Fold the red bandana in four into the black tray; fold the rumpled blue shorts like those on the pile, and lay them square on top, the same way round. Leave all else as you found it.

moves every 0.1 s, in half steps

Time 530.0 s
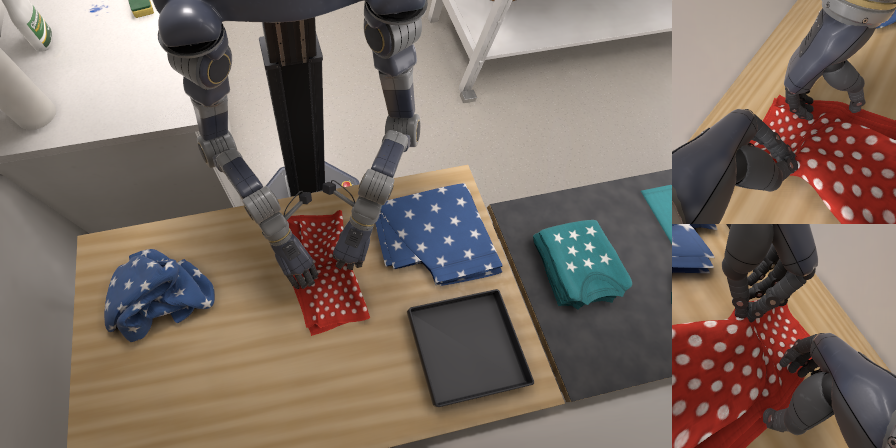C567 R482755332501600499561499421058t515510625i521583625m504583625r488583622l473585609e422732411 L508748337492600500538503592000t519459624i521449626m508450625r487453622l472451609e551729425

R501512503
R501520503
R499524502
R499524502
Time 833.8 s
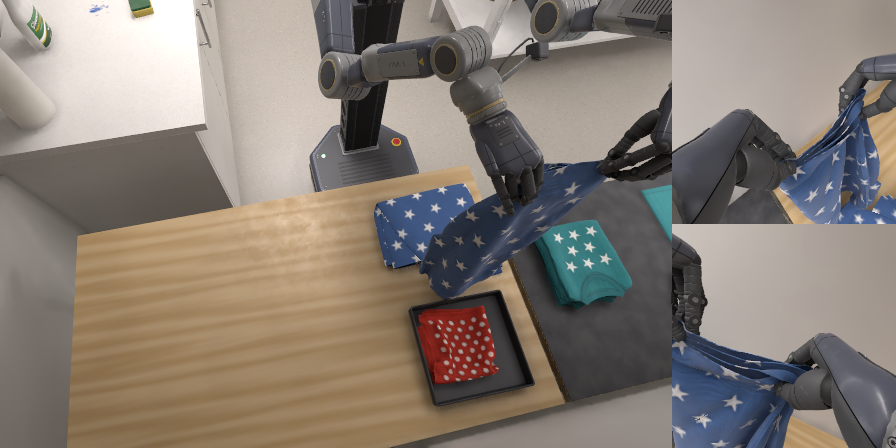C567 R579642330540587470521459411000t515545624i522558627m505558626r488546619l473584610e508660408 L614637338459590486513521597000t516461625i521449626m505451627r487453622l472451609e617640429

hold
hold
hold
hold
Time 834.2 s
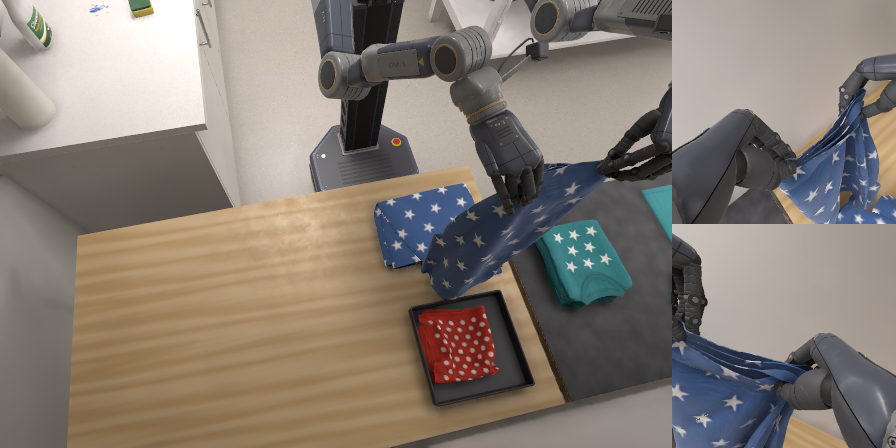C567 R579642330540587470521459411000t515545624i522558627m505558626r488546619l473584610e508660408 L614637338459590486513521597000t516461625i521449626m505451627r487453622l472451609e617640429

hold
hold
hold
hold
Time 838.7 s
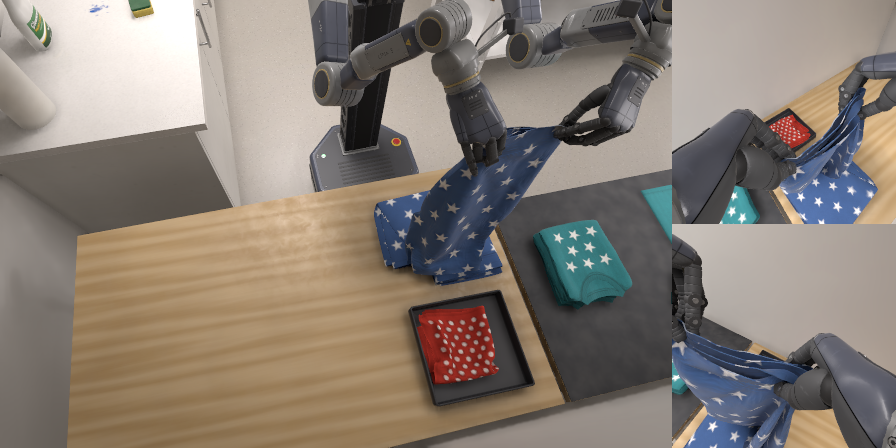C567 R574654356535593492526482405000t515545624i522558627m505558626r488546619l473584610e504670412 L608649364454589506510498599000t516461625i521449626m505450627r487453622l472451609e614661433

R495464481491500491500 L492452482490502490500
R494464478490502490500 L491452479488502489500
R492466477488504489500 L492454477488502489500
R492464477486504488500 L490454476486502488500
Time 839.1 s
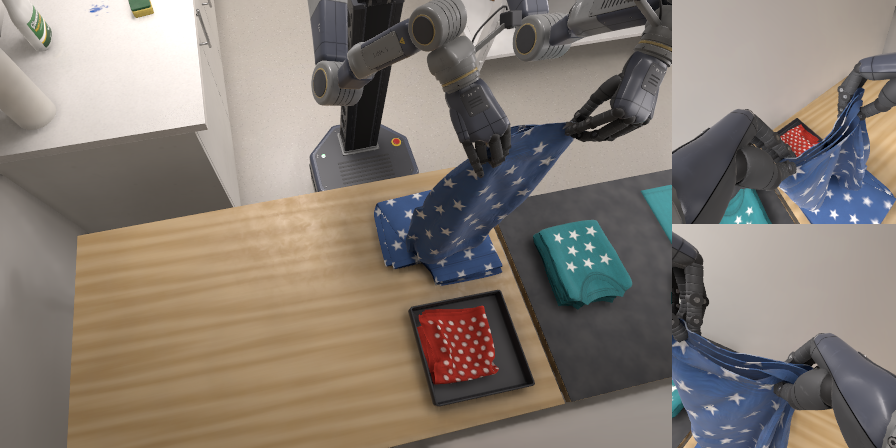C567 R573646351542589485523474406000t515545624i522558627m505558626r488546619l473584610e504669411 L607639359461592500512505599000t516461625i521449626m505450627r487453622l472451609e614653430

R492466477485502487500 L490454476486502488500
R490468476485504487500e488500498 L491456475484504488500
R491470475484506488500 L490460474482506487500
R492472477484506488500 L489464478483504490500
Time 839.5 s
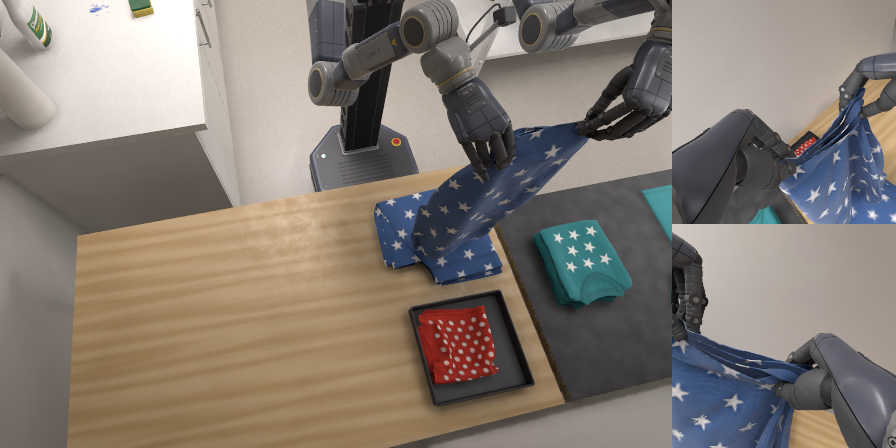C567 R572639344550583474517461409000t515545624i522558627m505558626r488546619l473584610e502669410 L605630352470595490516515597000t516461625i521449626m505451627r487453622l472451609e613646429

R492478482485504489500 L490470481486504492500
R495484488488504493500 L493480487490504494500
R497488494491502495500 L495484493491502495500
R498492499
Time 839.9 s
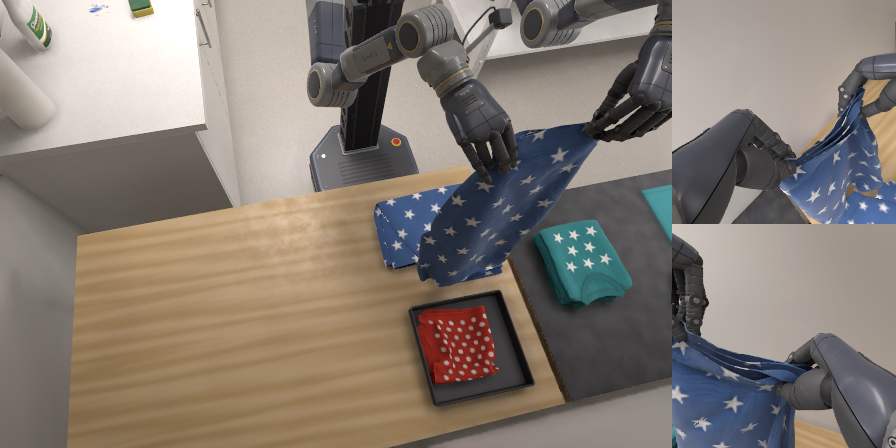C567 R571636340553577466512453413000t515545624i522558627m505558626r488546619l473584610e501671411 L604626348474595483520523595000t515461625i521449626m505451626r487453622l472451609e612642428

R497496501
hold
hold
hold
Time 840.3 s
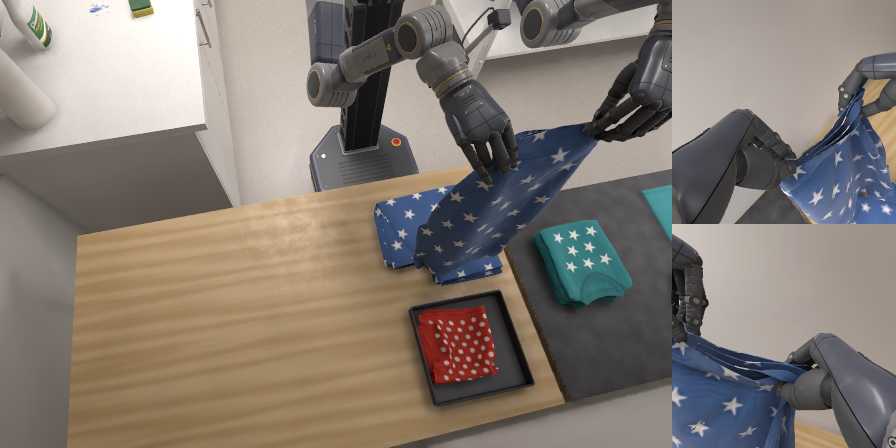C567 R571636340554577465512452413000t515545624i522558627m505558626r488546619l473584610e501671411 L604625348475595482520523595000t515461625i521449626m505451626r487453622l472451609e612643428

hold
hold
hold
hold
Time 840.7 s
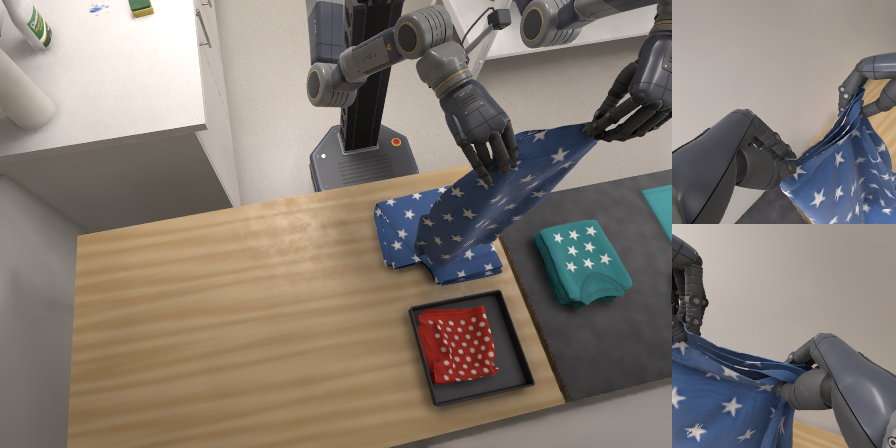C567 R571636340554577465512452413000t515545624i522558627m505558626r488546619l473584610e501671411 L604625348475595482519523595000t515461625i521449626m505451626r487453622l472451609e612643428

hold
hold
hold
hold
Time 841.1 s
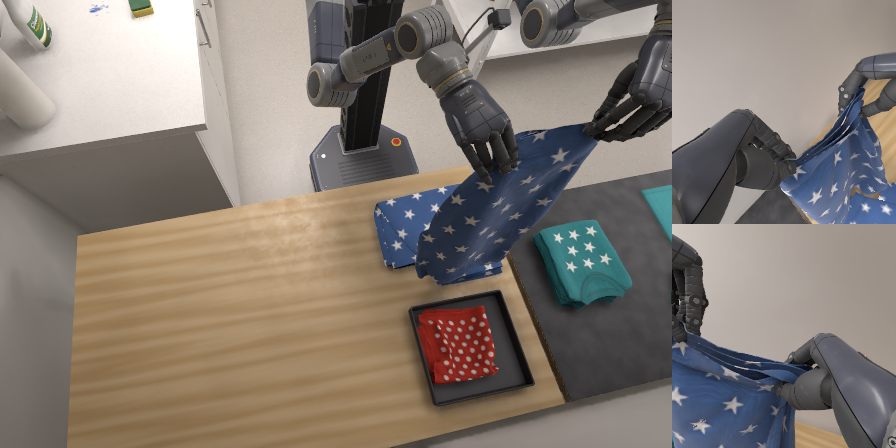C567 R571636340554577465512452413000t515545624i522558627m505558626r488546619l473584610e501671411 L604625348475595482519523595000t515461625i521449626m505451626r487453622l472451609e612643428

hold
hold
hold
hold
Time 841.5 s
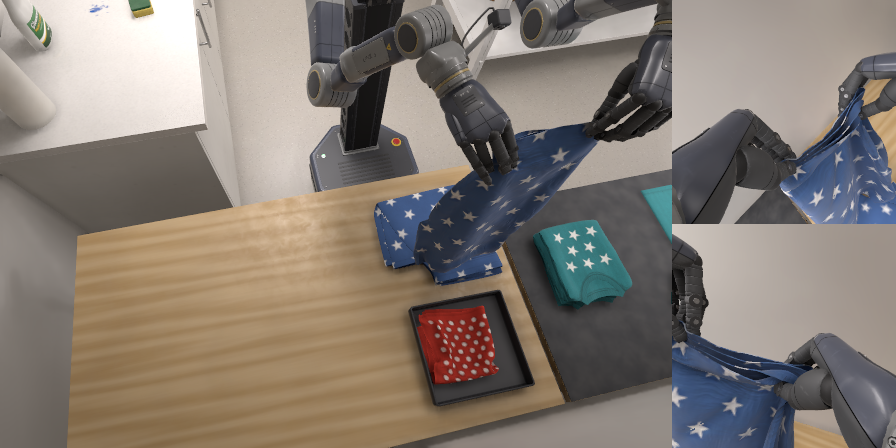C567 R571636340554577465512452413000t515545624i522558627m505558626r488546619l473584610e501671411 L604625348475595482519523595000t515461625i521449626m505451626r487453622l472451609e612643428

hold
hold
hold
hold
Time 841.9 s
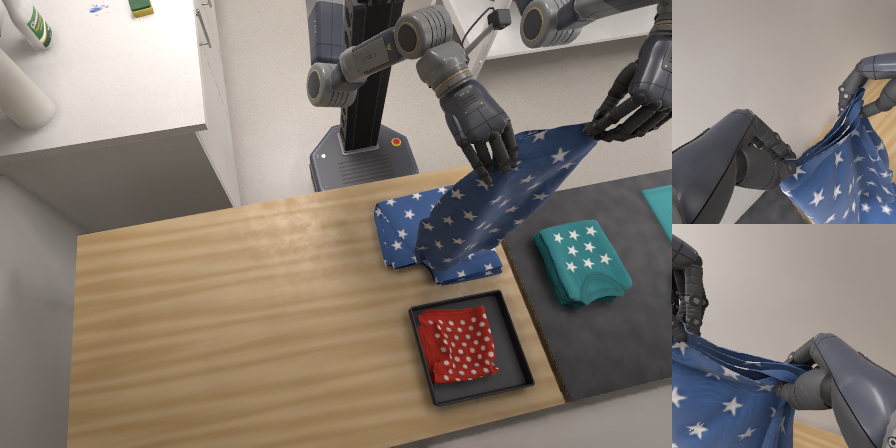C567 R571636340554577465512452413000t515545624i522558627m505558626r488546619l473584610e501671411 L604625348475595482519523595000t515461625i521449626m505451626r487453622l472451609e612643428

hold
hold
hold
hold
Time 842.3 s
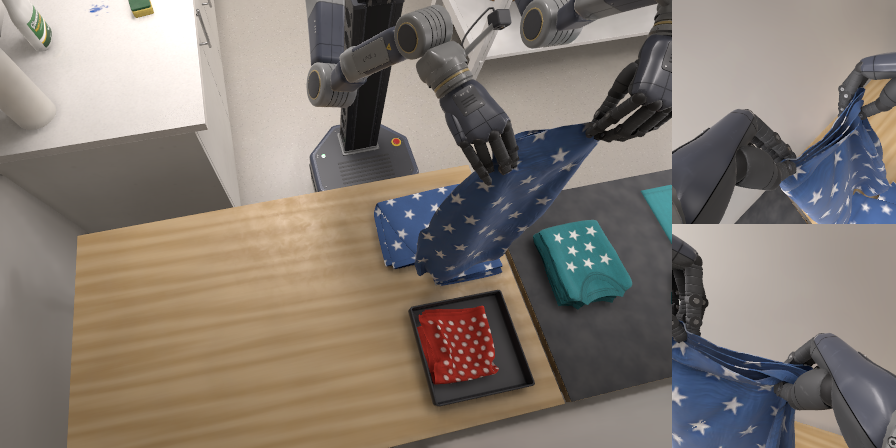C567 R571636340554577465512452413000t515545624i522558627m505558626r488546619l473584610e501671411 L604625348475595482519523595000t515461625i521449626m505451626r487453622l472451609e612643428

hold
hold
hold
hold
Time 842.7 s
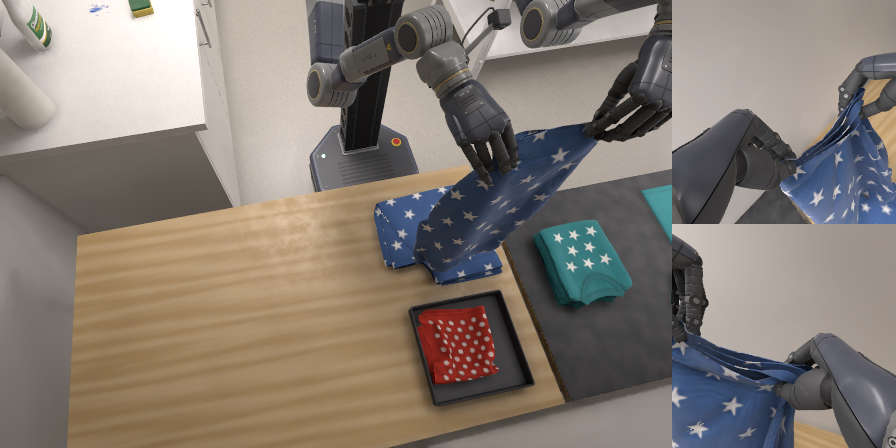C567 R571636340554577465512452413000t515545624i522558627m505558626r488546619l473584610e501671411 L604625348475595482519523595000t515461625i521449626m505451626r487453622l472451609e612643428

hold
hold
hold
hold
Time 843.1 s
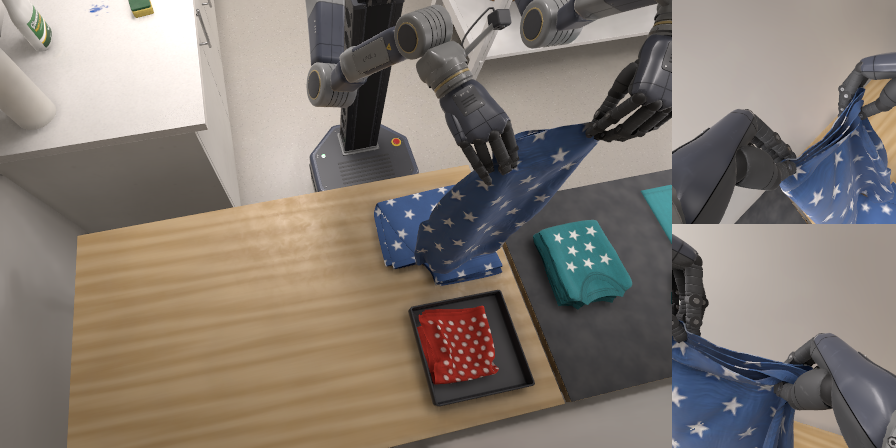C567 R571636340554577465512452413000t515545624i522558627m505558626r488546619l473584610e501671411 L604625348475595482519523595000t515461625i521449626m505451626r487453622l472451609e612643428

hold
hold
hold
hold
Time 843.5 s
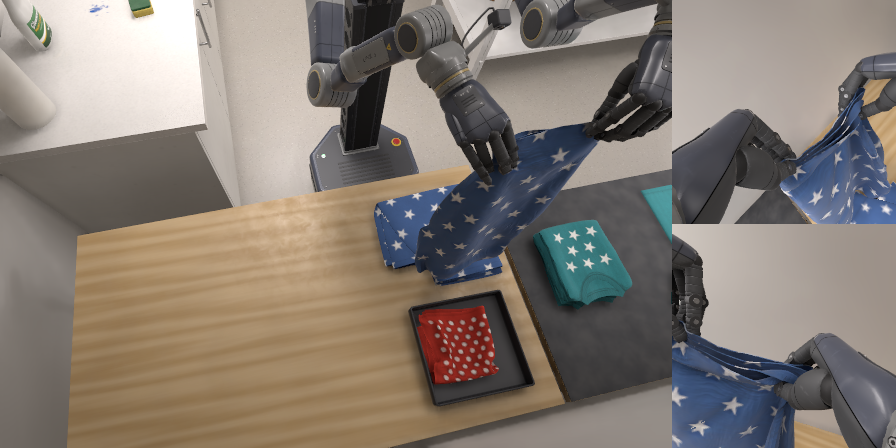C567 R571636340554577465512452413000t515545624i522558627m505558626r488546619l473584610e501671411 L604625348475595482519523595000t515461625i521449626m505451626r487453622l472451609e612643428

hold
hold
hold
hold
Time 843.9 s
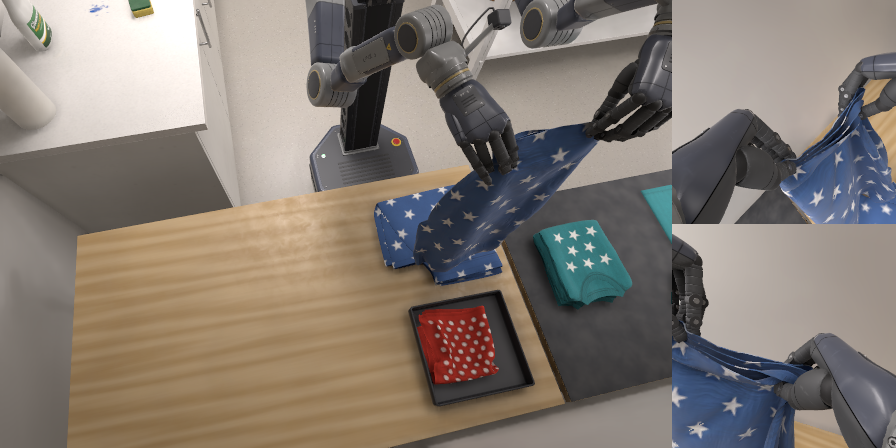C567 R571636340554577465512452413000t515545624i522558627m505558626r488546619l473584610e501671411 L604625348475595482519523595000t515461625i521449626m505451626r487453622l472451609e612643428

hold
hold
hold
hold
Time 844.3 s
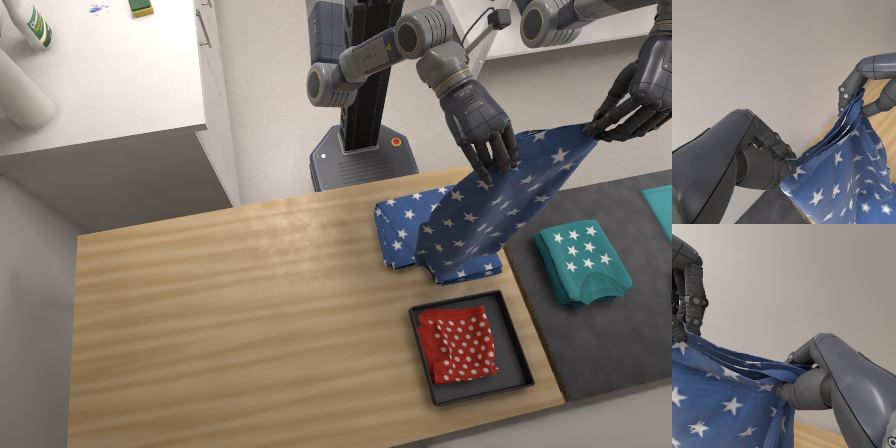C567 R571636340554577465512452413000t515545624i522558627m505558626r488546619l473584610e501671411 L604625348475595482519523595000t515461625i521449626m505451626r487453622l472451609e612643428

hold
hold
hold
hold
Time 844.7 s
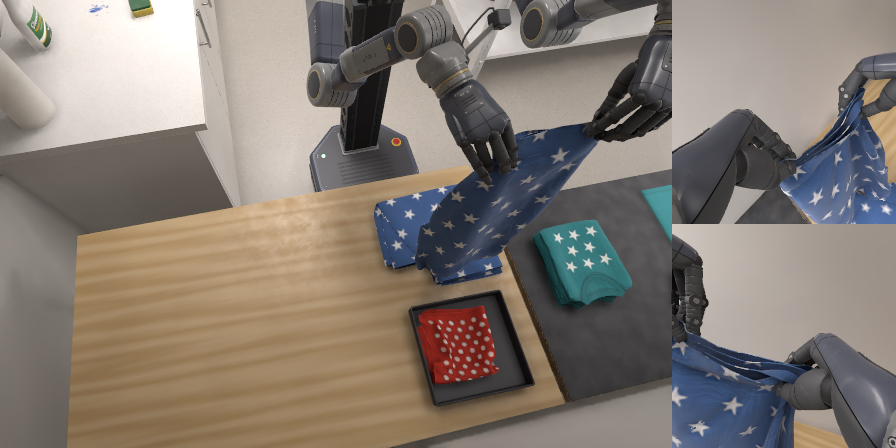C567 R571636340554577465512452413000t515545624i522558627m505558626r488546619l473584610e501671411 L604625348475595482519523595000t515461625i521449626m505451626r487453622l472451609e612643428

hold
hold
hold
hold
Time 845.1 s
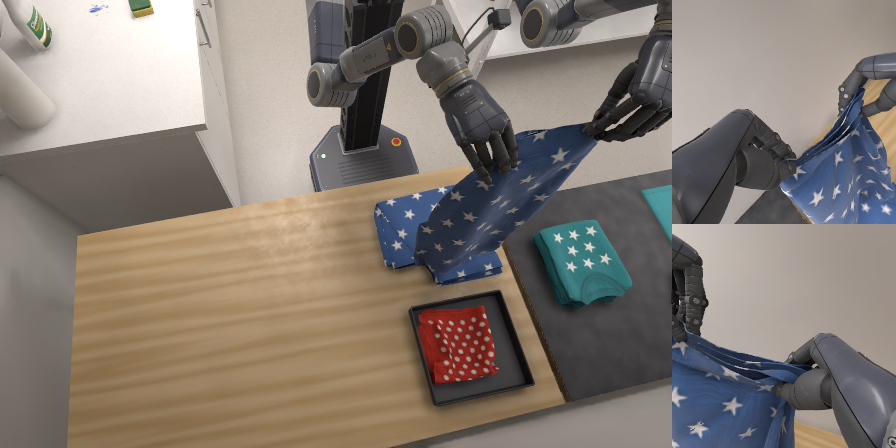C567 R571636340554577465512452413000t515545624i522558627m505558626r488546619l473584610e501671411 L604625348475595482519523595000t515461625i521449626m505451626r487453622l472451609e612643428

hold
R500498500 L500498500
R501498494 L500498496498500499500
R502498488498500499500 L501498489
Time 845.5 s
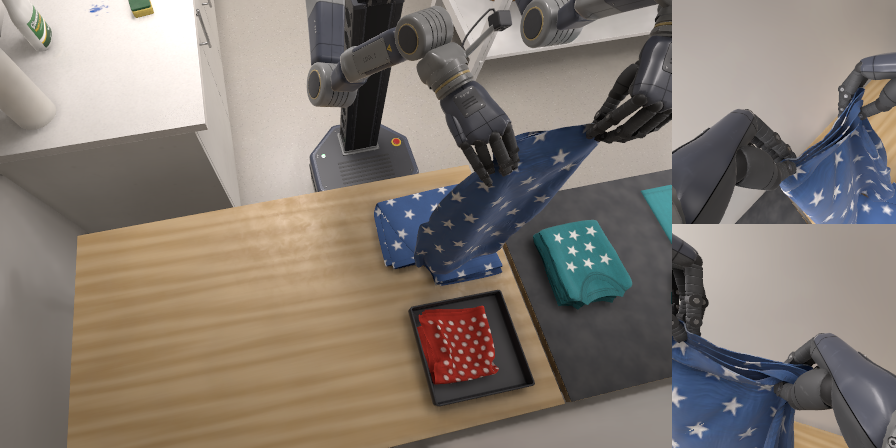C567 R571636339554577465512452413000t515545624i522558627m505558626r488546619l473584610e501670411 L604625347475595482520523595000t515461625i521449626m505451626r487453622l472451609e612642428

R503498483 L503498483498498499500
R504500477498500499500 L503500479
R504502472497498496500 L503500474498498499500
R505504471 L503502474
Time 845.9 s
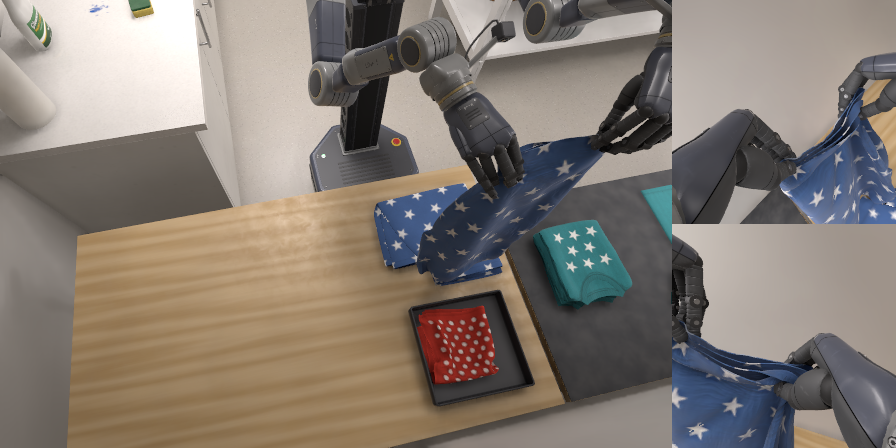C567 R572636334555576465512451414000t515545624i522558627m505558626r488546619l473584610e502669410 L605626341476595481519524595000t516461625i521449626m505451626r487453622l472451609e612639428

R504508472 L504506477497498498500
R504512477498498499500 L504512481
R502520485 L502516488498498499500
R500526496 L500522496500498500500
